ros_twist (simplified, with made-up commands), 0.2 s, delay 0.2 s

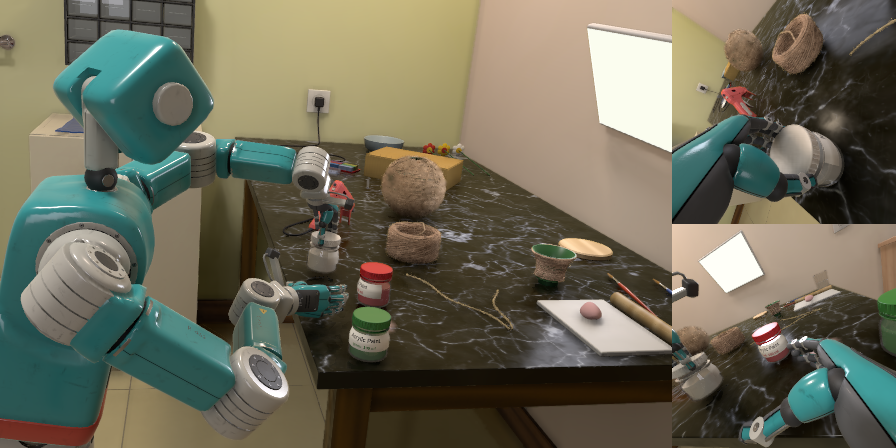R 386 186 47, 25 95 -20, 97 -26 0, 63, tips 10 -13 78, 14 76 78, 2 76 79, -8 76 77, -18 74 64. L 432 359 73, 0 0 -100, -53 -85 0, 48, tips 11 -4 82, 14 -62 83, 3 -62 83, -9 -57 80, -18 -57 72. Camera 164 -834 476, 22 93 -29, 97 -20 9

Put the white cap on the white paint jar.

right_twist: {linear: {x: 0.000, y: 0.000, z: 0.000}, angular: {x: 0.00, y: 0.00, z: 0.00}}
right_gripper: {position: 0.063}
right_thumb: {thumb_x: 0.000, thumb_y: 0.000, thumb_z: 0.000}
right_index: {index_x: 0.000, index_y: 0.000, index_z: 0.000}
right_middle: {middle_x: 0.000, middle_y: 0.000, middle_z: 0.000}
right_ring: {ring_x: 0.000, ring_y: 0.000, ring_z: 0.000}
right_little: {little_x: 0.000, little_y: 0.000, little_z: 0.000}
left_twist: {linear: {x: -0.029, y: -0.126, z: -0.002}, angular: {x: 0.00, y: 0.01, z: 1.75}}
left_gripper: {position: 0.033}
left_thumb: {thumb_x: 0.000, thumb_y: 0.000, thumb_z: 0.000}
left_index: {index_x: 0.000, index_y: 0.000, index_z: 0.000}
left_middle: {middle_x: 0.000, middle_y: 0.000, middle_z: 0.000}
left_ring: {ring_x: 0.000, ring_y: 0.000, ring_z: 0.000}
left_little: {little_x: 0.000, little_y: 0.000, little_z: 0.000}
